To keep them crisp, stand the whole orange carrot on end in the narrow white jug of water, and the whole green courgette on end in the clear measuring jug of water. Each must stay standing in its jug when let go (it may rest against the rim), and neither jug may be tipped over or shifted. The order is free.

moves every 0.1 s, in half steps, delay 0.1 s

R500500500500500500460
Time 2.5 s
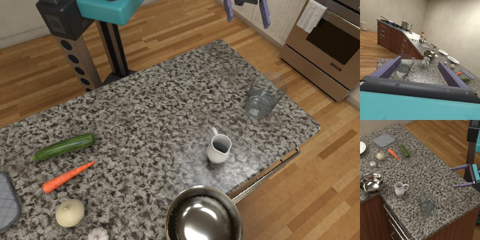C557 R562608417500518402402480496128e538597492

R486502491503504499460
R465504479505508497460
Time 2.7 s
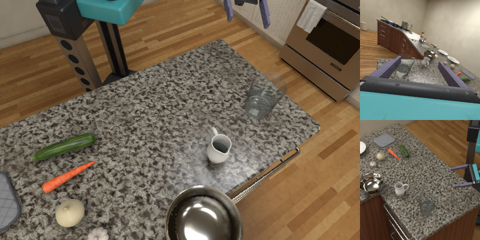C557 R561609416499519402402480497128e537597492

R438510462510514495500
R417514451513520493500
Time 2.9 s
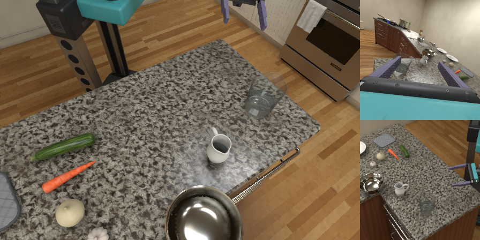C557 R557609414497521402402481499120e536597491

R406518444513524492464
R405522443514524490500
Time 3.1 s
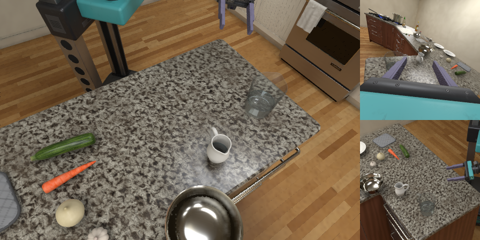C557 R545611406488527405402485508073e530595483

R405524443514524490500
R405524443513524492500
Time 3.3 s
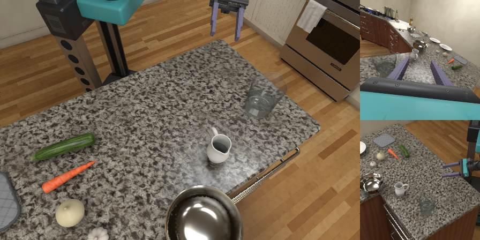C557 R537613402483531407402487514073e528594479

R405524443513524492500
R406526446511524491500
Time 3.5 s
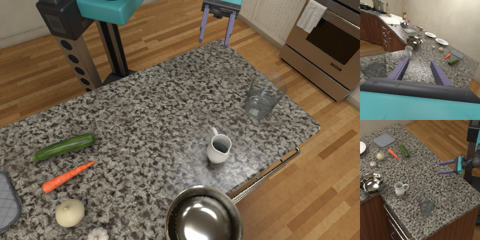C557 R527616396476536410403489522073e524593472

R408528446511524491500
R408530446512524489500
